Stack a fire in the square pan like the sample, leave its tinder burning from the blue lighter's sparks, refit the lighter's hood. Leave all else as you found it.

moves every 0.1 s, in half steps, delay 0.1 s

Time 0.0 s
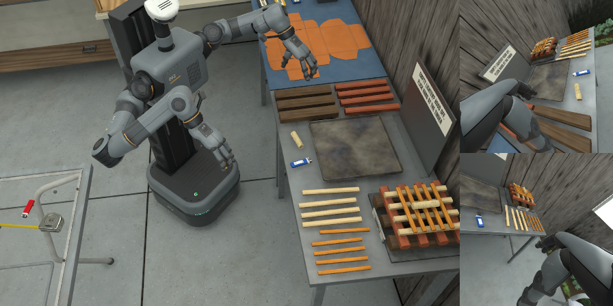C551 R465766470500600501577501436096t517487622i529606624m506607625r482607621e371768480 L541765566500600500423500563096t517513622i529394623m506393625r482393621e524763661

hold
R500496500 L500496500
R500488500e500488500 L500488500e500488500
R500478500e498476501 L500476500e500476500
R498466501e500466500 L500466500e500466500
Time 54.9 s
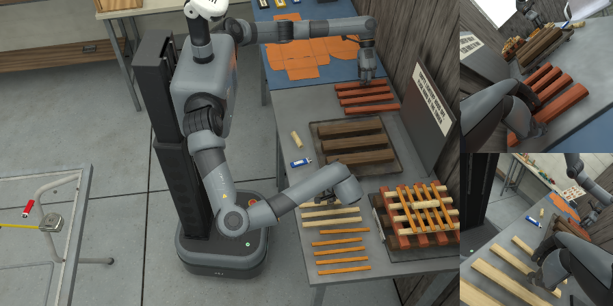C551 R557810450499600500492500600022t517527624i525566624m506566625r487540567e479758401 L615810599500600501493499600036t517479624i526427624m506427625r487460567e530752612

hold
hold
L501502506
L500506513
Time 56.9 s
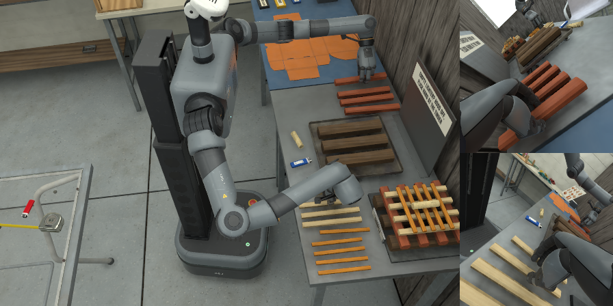C551 R557810450499600500492500600022t517527624i525566624m506566625r487540567e479758401 L615808601501600501493499600023t517473623i525433625m506434625r487459561e530752612

L498464437500468500500t502487497m500506498r500499497e460514534
L497476413501454502500e455526527
L498480395500446500500
L499480388500444500500r500499498
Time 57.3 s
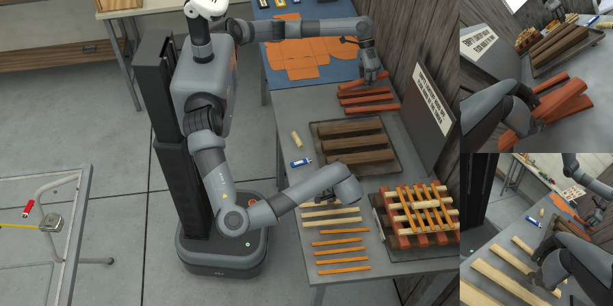C551 R557810450499600500492500600022t517527624i525566624m506566625r487540567e479758401 L614801586500600502466498594023t517473623i525433625m506434625r487459558e523754618

L498478386498444501500
L498480386498444501500
L498480386497442499500
L498478386499442498500
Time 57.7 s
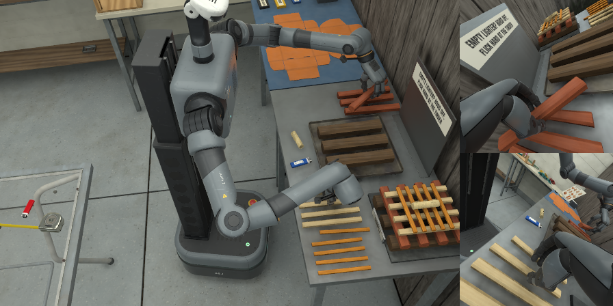C551 R557810450499600500492500600022t517527624i525566624m506566625r487540567e479758401 L614797561499600502431498572023t517473623i525433625m506434625r486458556e519760618

L498478386500442500500
L498478386500442500500
L498478386499442498500
L499480388499444498500
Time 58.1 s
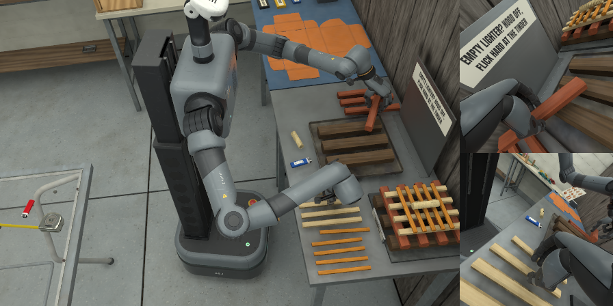C551 R557810450499600500492500600022t517527624i525566624m506566625r487540567e479758401 L613793537499600501407498537023t517473623i525433625m506434625r486458556e525765606

L499480393500444500500
L500484399500448500500
L499500426500462500500
L499518459500478500500
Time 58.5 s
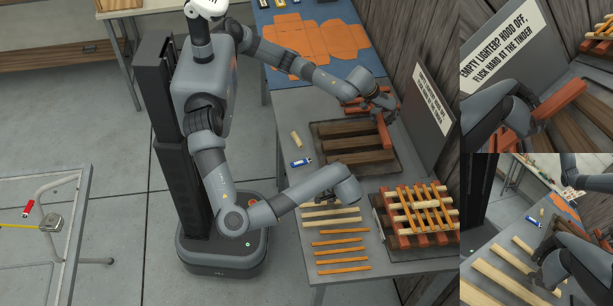C551 R557810450499600500492500600022t517527624i525566624m506566625r487540567e479758401 L613790513499600501400499496023t517473623i525433625m506434625r486458556e534767580

L500516487
hold
L499500503
hold
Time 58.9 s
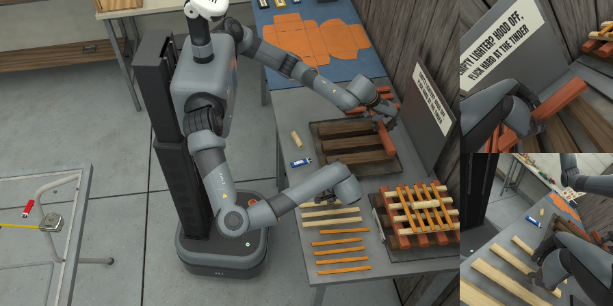C551 R557810450499600500492500600022t517527624i525566624m506566625r487540567e479758401 L613792511499600501400499493023t517473623i525433625m506434625r486458556e534767578

hold
L494508501498504496500
L490516502497506495500
L490518502
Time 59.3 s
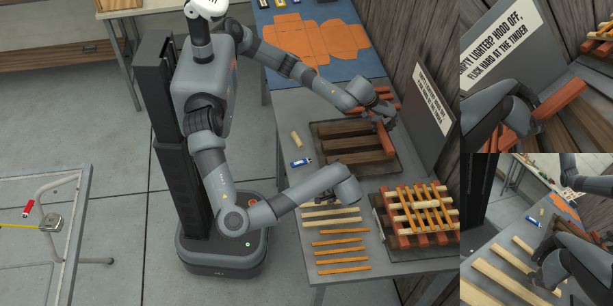C551 R557810450499600501492499600022t517527624i525566624m506566625r487540567e479758401 L612793511500600500400500494023t517473623i525433625m506434625r486458556e534768579

L496516502
L500518500
L502516499
L500514500
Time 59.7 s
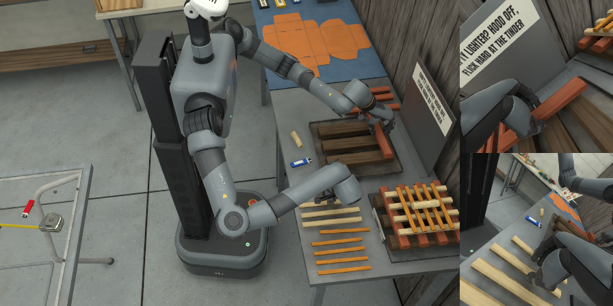C551 R557810450499600500492499600022t517527624i525566624m506566625r487540567e479758401 L612797511501600500400501495023t517473624i525433625m506434625r486458556e532770580

L498514501t501490498i500505499m500504499
L497510499t500497500i500502500m500501500
L500506500t500501500i500499500m500499500
L500502500t500501500i500499500m500499500
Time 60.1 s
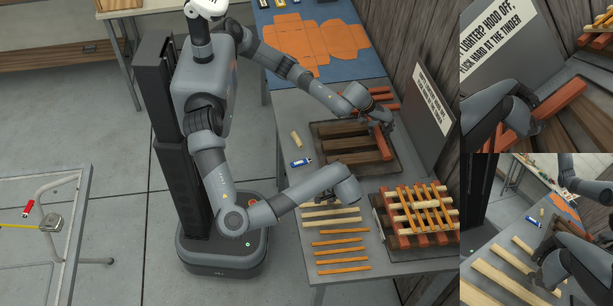C551 R557810450499600500492500600022t517527624i525566624m506566625r487540567e479758401 L612800511501600500400501495025t517475624i525433625m506433625r486458556e531771580

L500496500t500501500i500498500m500498500
L500472500t500502500i500497500m500497500
L500448504502504499500t500504500i500496500m500495500r500501502
L503446521502520499500r500501505
L509458542500536500500r500502506
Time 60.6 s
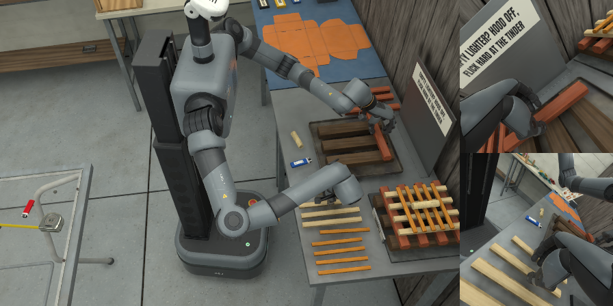C551 R557810450499600500492499600022t517527624i525566624m506566625r487540567e479758401 L612793512501600500400501498033t517478624i526428625m506429625r487458558e532769582

L513480558500550500500r500501506
L515498566499558498500t500499500m500501500r500501505e485482582
L514510568500562500500
L514510568500562500500r500500502
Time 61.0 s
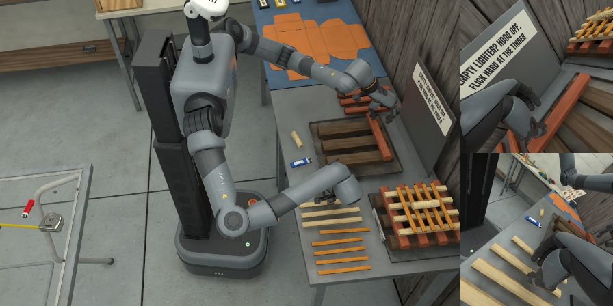C551 R557810450499600501492499600022t517527624i525566624m506566625r487540567e479758401 L614789523502600500405502530035t517479624i526427625m506427625r487460564e531766594

L514510568500560500500
L516510568500560500500
L516512568500562500500
L516510568500562500500t500501500
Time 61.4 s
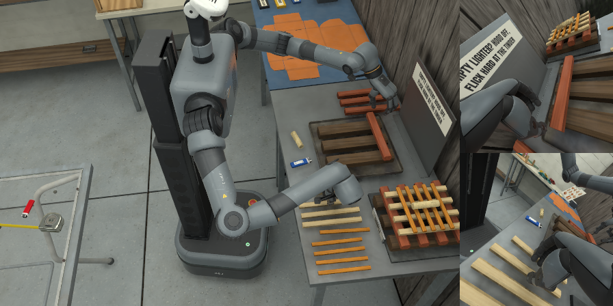C551 R557810450499600500492499600022t517527624i525566624m506566625r487540567e479758401 L618792539501600500432501573034t517478624i526427625m506428625r487460566e529759607

L514510568500562500500
L513512567500562500500
L514522564500560500500
L513536558500556500500
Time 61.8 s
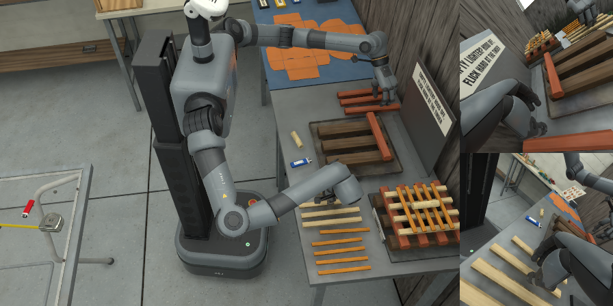C551 R557810450499600500492500600022t517527624i525566624m506566625r487540567e479758401 L621794552501600499466501594034t517479624i526427625m506428625r487460566e532754607

L509548538500538500500
L502548519500518500500
L499532507502506499500
hold
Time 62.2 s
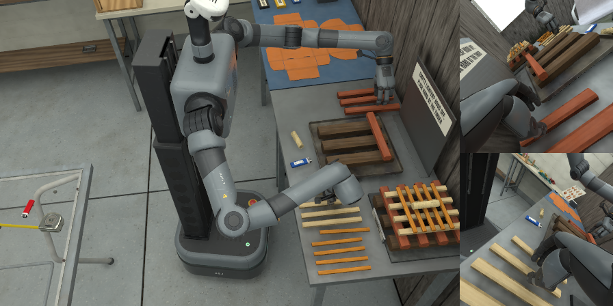C551 R558810450499600500492500600022t517527624i525566624m506566625r487540567e479758401 L623803561500600498494502600034t517479624i526427625m506428625r487460566e538751600

hold
hold
L499508498503500501500
L498518496503502503500
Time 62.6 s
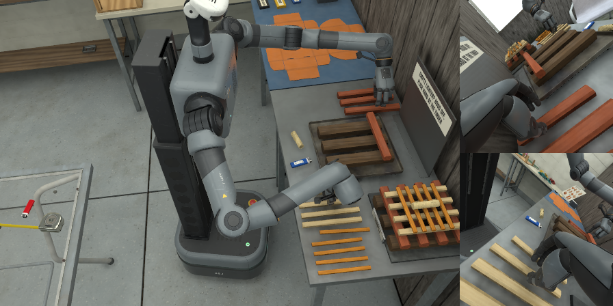C551 R557810450499600500492500600022t517527624i525566624m506566625r487540567e479758401 L622804561501600499495501600034t517479624i526427625m506428625r487460566e538751600

L500526496
L501532497
L499538498
L498538501
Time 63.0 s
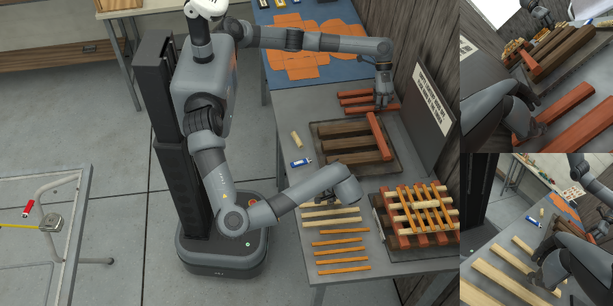C551 R557810450499600500492500600022t517527624i525566624m506566625r487540567e479758401 L622810560500600500496500600034t517479624i526427625m506428625r487460566e539752597

L498528501
L500516500t500496500i500504500m500504500
Lt500494500i499507500m500506500
L500502500t500494500m500506500
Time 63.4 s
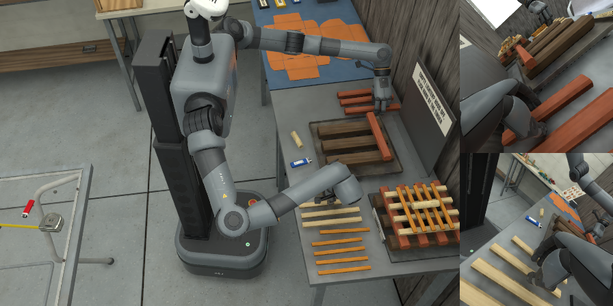C551 R557810450499600500492500600022t517527624i525566624m506566625r487540567e479758401 L622816560500600500496500600033t517478624i526428625m506429625r487460566e539754595

Lt500495500i499506500m500505500
Lt501497499i500503499m500502499
Lt501491498i500504499m500504498r500500498
Lt501486496i500506498m500505497r500500497
L500494500
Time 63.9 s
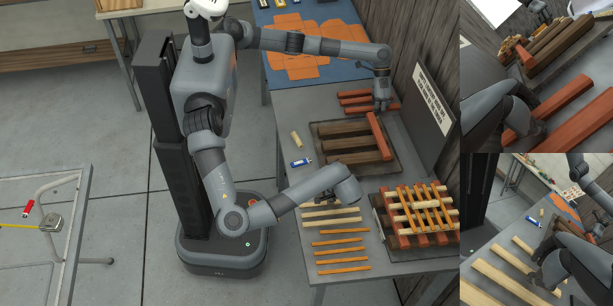C551 R557810450499600500492500600022t517527624i525566624m506566625r487540567e479758401 L622816560500600500496500600024t517475624i525434625m506434625r487460566e539754594

L500486500t501486497i499508498m500507498r500500497
L500466500r500500497
L500444500
L499422498500498500500r500500497
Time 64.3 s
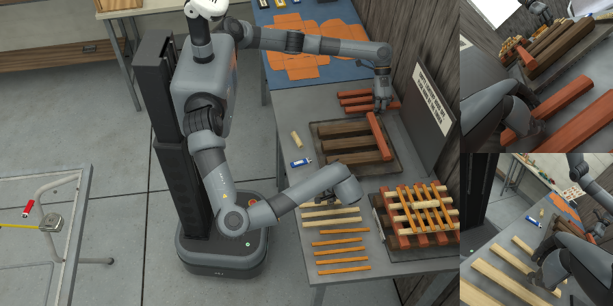C551 R557810450499600500492499600022t517527624i525566624m506566625r487540567e479758401 L622813560500600500496500600023t516474624i525434625m506434625r487460562e539753596

L497408493500492500500
L486414475500476500500
L476430458500460500500t502485496r500499498
L469456448500448500500e463516548
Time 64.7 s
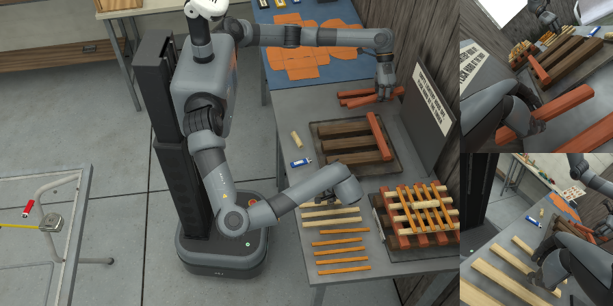C551 R557810450499600500492499600022t517527624i525566624m506566625r487540567e479758401 L621795558500600501487499599023t516474624i525434625m506434625r487460559e536751603

L469476442499442503500
L467492438498442501500r500499499
L468496435498442501500
L466498436498442501500
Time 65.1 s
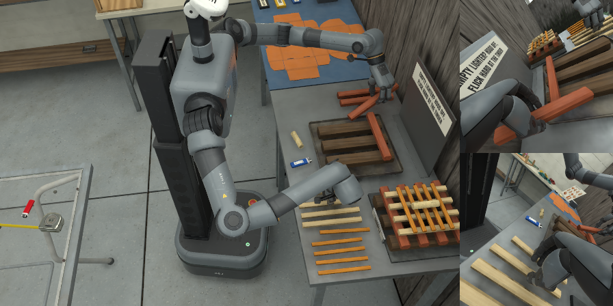C551 R557810450499600500492499600022t517527624i525566624m506566625r487540567e479758401 L615789546500600501449499586023t516474624i525434625m506434625r487459557e529755611

L467498438498440501500
L468500440500440500500
L469498437500440500500
L469498437500442500500
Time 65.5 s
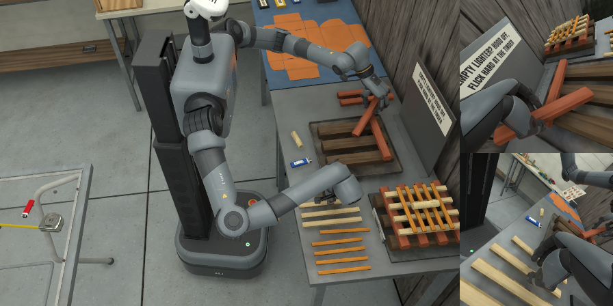C551 R557810450499600500492500600022t517527624i525566624m506566625r487540567e479758401 L608789533500600500417499556023t516474624i525434625m506434625r487458557e526761609

L470498439500442500500
L468498440500440500500
L469500442500442500500
L476514454500456500500
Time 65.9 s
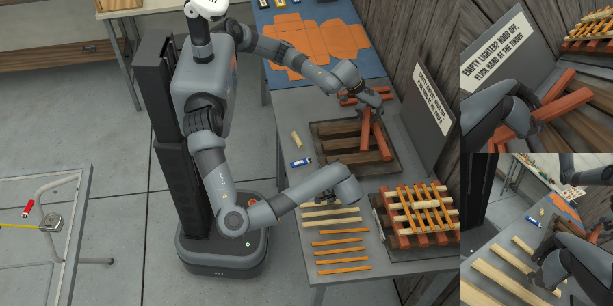C551 R557810450499600500492500600022t517527624i525566624m506566625r487540567e479758401 L601789520500600500401500516023t516474624i525434625m506434625r487458557e529768596

L486524469500472500500
L494520487500486500500
hold
hold
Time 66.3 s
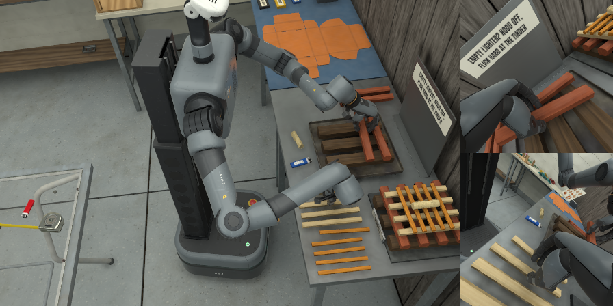C551 R557810450499600500492500600022t517527624i525566624m506566625r487540567e479758401 L597792512500600500400500492023t516474624i525434625m506434625r487458557e530771586

hold
L500500504487500500500
L500500509472500497500
L501504513467500495500
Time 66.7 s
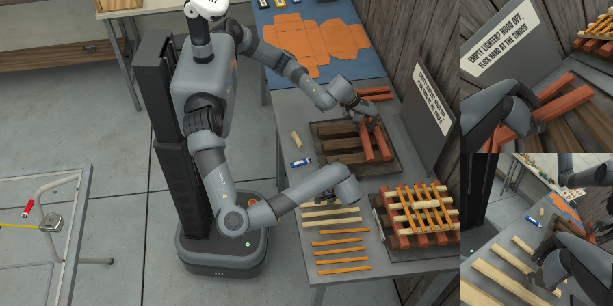C551 R557810450499600501492499600022t517527624i525566624m506566625r487540567e479758401 L597792512500600496400500492023t516474624i525434625m506434625r487458557e529772587

L501508511469500495500
L501520506481500498500
L501530502493500499500
L500528500
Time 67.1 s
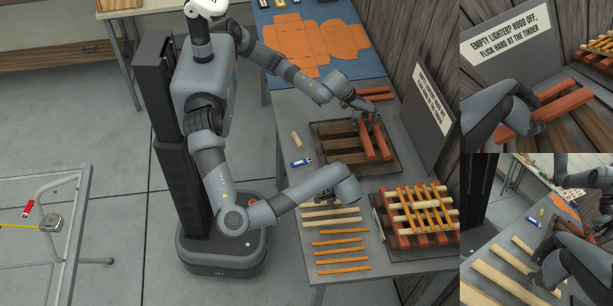C551 R557810450499600500492500600022t517527624i525566624m506566625r487540567e479758401 L597794514503597476400501492023t516474624i525434625m506434625r487458557e521776594

L500520500t502489497i500506498m500505498r500499500
L500512500t501496499i500502499m500502499
L500506500t500501500i500499500m500499500r500501500
Lt500501500i500498500m500498500r500501500
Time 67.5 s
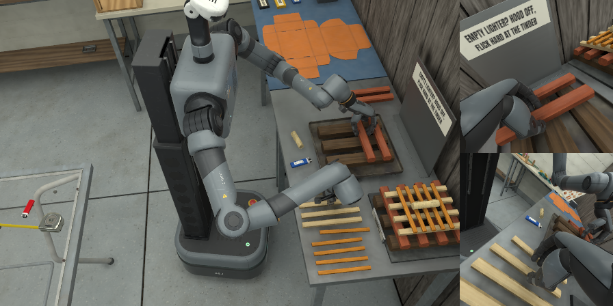C551 R557810450499600500492500600022t517527624i525566624m506566625r487540567e479758401 L598799514503597475400501492024t516475624i525434625m506434625r486457557e519778594

L500498500t500501500i500498500m500498500
L500476500t500502500i500497500m500497500
L500452504500502500500t500504500i500496500m500496500
L504446522502512499500t500502500r500500501e515478524
